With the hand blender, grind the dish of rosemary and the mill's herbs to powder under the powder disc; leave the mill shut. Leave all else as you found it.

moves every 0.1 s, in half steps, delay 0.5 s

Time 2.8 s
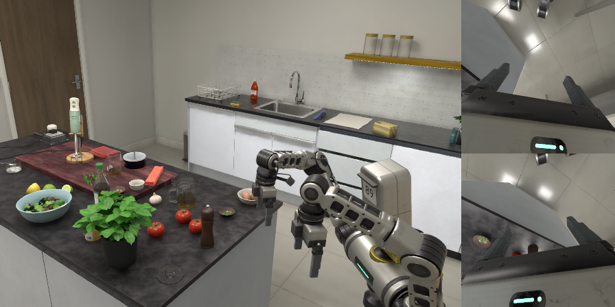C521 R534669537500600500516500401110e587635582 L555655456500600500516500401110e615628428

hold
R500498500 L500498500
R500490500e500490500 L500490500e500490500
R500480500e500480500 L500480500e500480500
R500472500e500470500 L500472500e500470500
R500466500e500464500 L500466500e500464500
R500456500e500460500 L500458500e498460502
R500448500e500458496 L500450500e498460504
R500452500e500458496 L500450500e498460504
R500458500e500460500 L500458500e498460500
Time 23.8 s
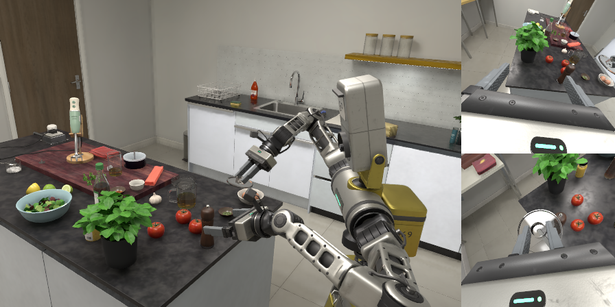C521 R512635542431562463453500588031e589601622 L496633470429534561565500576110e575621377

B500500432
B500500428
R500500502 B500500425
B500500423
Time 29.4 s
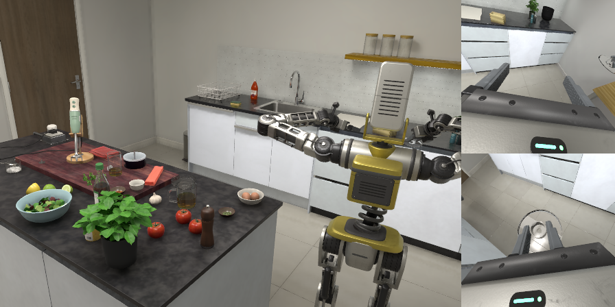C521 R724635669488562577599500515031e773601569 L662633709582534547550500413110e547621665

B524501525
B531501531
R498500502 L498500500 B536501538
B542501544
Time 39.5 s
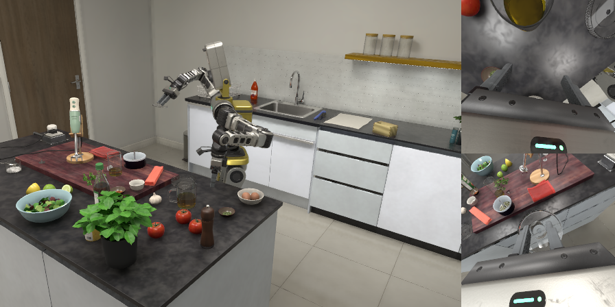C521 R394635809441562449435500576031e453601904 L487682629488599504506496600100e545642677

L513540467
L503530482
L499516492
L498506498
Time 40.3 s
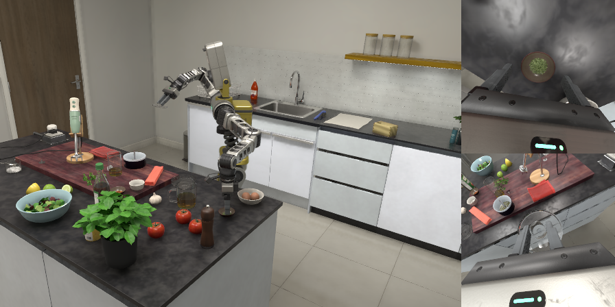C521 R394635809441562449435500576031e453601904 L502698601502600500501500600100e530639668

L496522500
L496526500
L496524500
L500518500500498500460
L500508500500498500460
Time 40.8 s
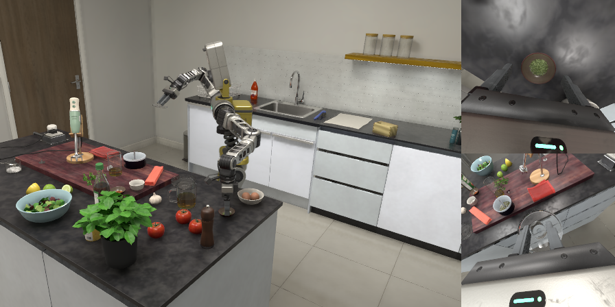C521 R394635809441562449435500576031e453601904 L502700601503600500502500600099e529639667

L500504500500500500460
L500504500500500500490
L500502500500500500490
L500492500500500500490
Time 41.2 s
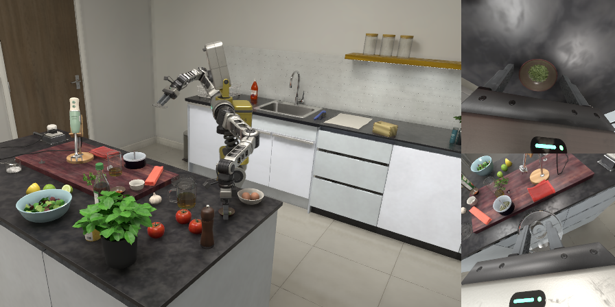C521 R394635809441562449435500576031e453601904 L501704601503600500502500600094e528639667

L500478500
L500454502e508494503
L500434502e508494503
L498422506500502500500e508488503
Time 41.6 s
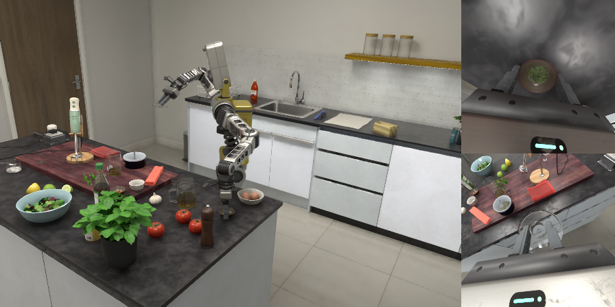C521 R394635809441562449435500576031e453601904 L501705601503600500501500600070e528640667

L493418513500504500500e510482503
L483430535500506500500e521490510
L473450556500510498500e531498517
L464474577502514500500e538494521
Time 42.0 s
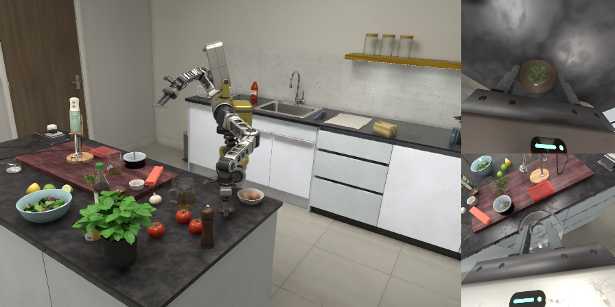C521 R394635809441562449435500576031e453601904 L501700601503600500501500600070e529639667

L454492595502518500500e542490525
L450502602502518500500e534498523
L449504604502518500500e527492518
L447504604502520502500e521482514
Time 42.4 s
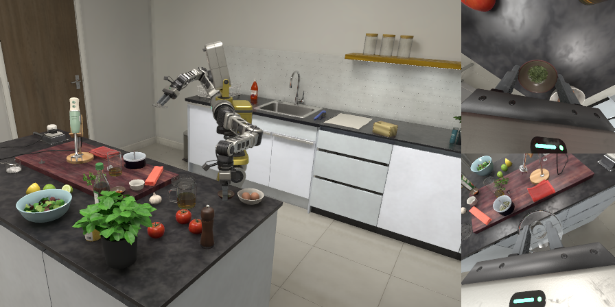C521 R394635809441562449435500576031e453601904 L499683605503600499504501600070e532636668

L445502604502520502500e509488507
L438500597502518500500e491498493
L429498589502516500500e470500477
L417492580504516500500e451498466
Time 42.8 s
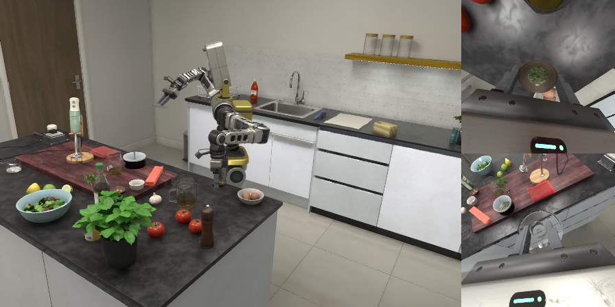C521 R394635809441562449435500576031e453601904 L490679625504600498516501599070e541635674

L410488571502516500500e433500458
L406486567502516500500
L406486567502516500500
L406486567500516502500
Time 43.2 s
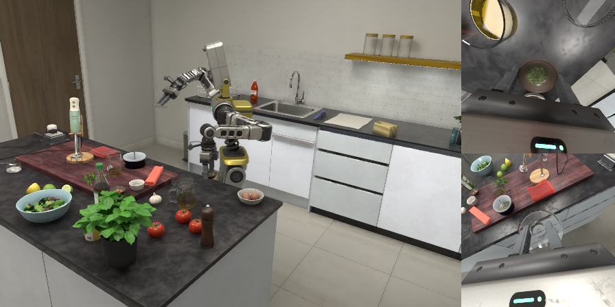C521 R394635809441562449435500576031e453601904 L476679649504600498531501595070e541633673

L406484567500516502500
L406484565500514500500
L406486565500514500500
L406486565500516500500
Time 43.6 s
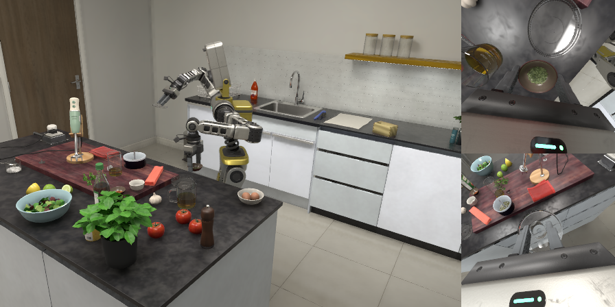C521 R394635809441562449435500576031e453601904 L456677665504600498543500590070e523632664

L407484563500516502500e389492511
L409486563500514502500e394488520
L413488563500514500500e395490528
L417490562500512500500e403490534
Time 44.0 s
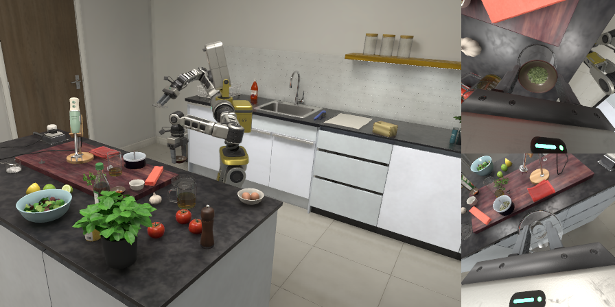C521 R394635809440562449435500576031e453601904 L438674678503600498552500586070e505632660

L419492560502510502500
L421494558502510502500
L423496558500510502500
L423496560500510502500
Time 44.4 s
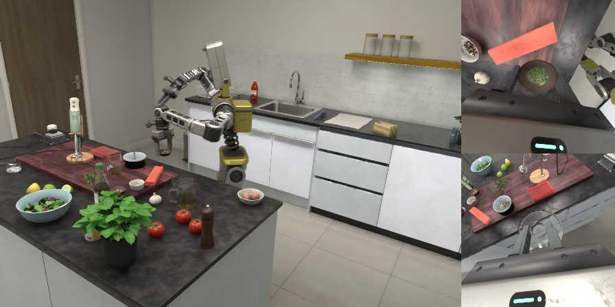C521 R394635809441562449435500576031e453601904 L418671692503600497561500579070e480630662

L423496560500510500500
L423496558500510500500
L423496556500508502500
L427494554500508502500
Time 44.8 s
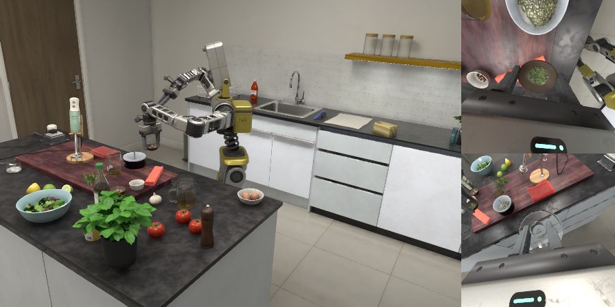C521 R394635809441562449435500576031e453601904 L399669705503600498568500574070e459628671

L436494549500508502500
L451496538500506502500
L466498523500504502500
L481500511
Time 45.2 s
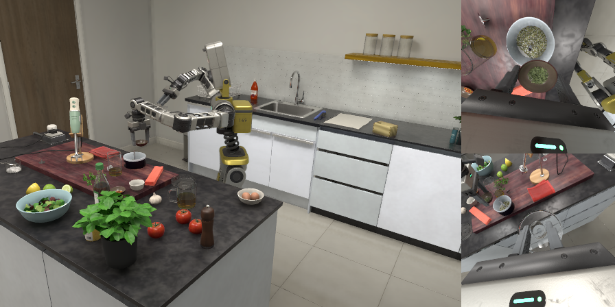C521 R394635809440562449435500576031e453601904 L382668719503600498573499568070e442627685

L494500504500502500500
hold
hold
L500498500
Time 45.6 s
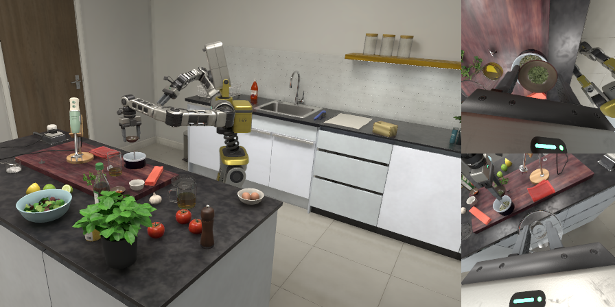C521 R394635809441562449435500576031e453601904 L367667730502600497577500564070e431625703

hold
hold
L500504500506500504500
L500508502511502509500
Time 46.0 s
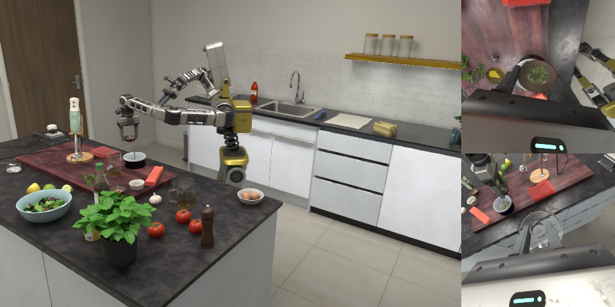C521 R394635809441562449435500576031e453601904 L366667731502600497578500563070e430625705

L502510500517504513500
L502512502523506518500
L504512502526506520500
L504514502528506520500
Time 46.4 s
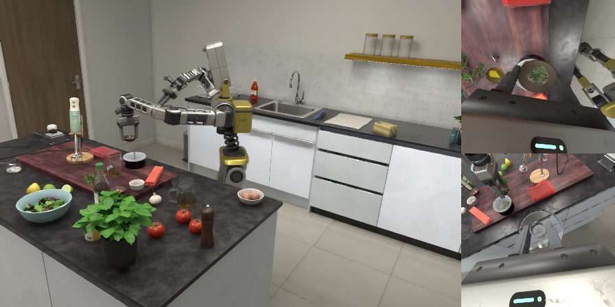C521 R394635809441562449435500576031e453601904 L366667731502600497578500563070e430625705

L502514502530506521500
L502512502530504521500
L502512502530502523500
L502512500530502523500
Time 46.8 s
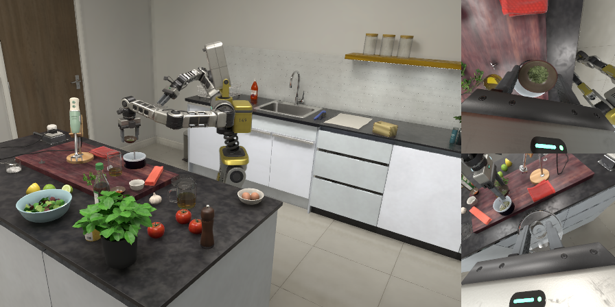C521 R394635809441562449435500576031e453601904 L366670732490599512580500560070e436630692

L500512498530502521500
L500510500530500521500
L502510500530500521500
L502506498530500521500
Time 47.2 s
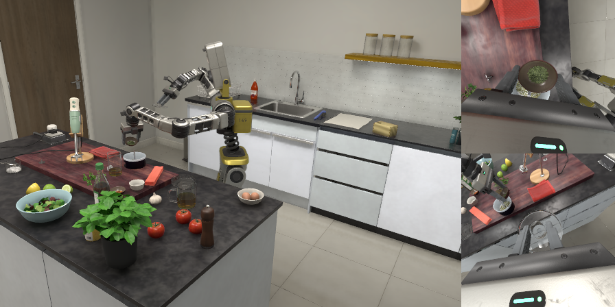C521 R394635809441562449435500576031e453601904 L367672732478592532582500557070e443636684

L502502498529500518500
L502498498527500518500
L502496496527500518500
L502492496525500518500
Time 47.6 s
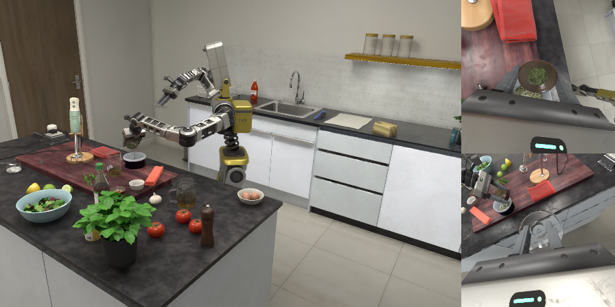C521 R394635809441562449435500576031e453601904 L367675732462575554582500557070e455646675

L502492496525500516500
L502492496523500516500
L502494494521500514500
L502494496519500514500
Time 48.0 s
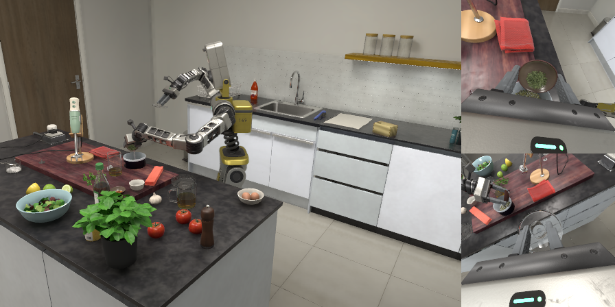C521 R394635809441562449435500576031e453601904 L367675732453555569582500557070e463652672

L502494498517500511500
L502496496515500511500
L502496496515500511500e510518505
L504496496515500509500
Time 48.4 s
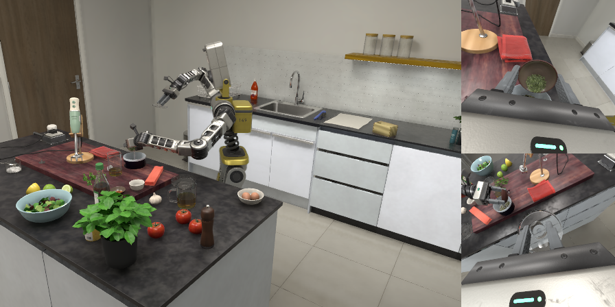C521 R394635809441562449435500576031e453601904 L368673731447538576582500557070e467657671

L504496496515500509500
L504498496515500511500
L502496496515500511500
L502496496513500509500
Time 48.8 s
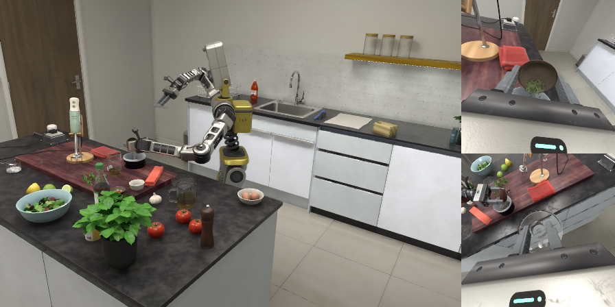C521 R394635809441562449435500576031e453601904 L368672730445522580582500557070e470662672

L502498498509502507500
L502498498506500504500
L500498498504500502500
L500500500
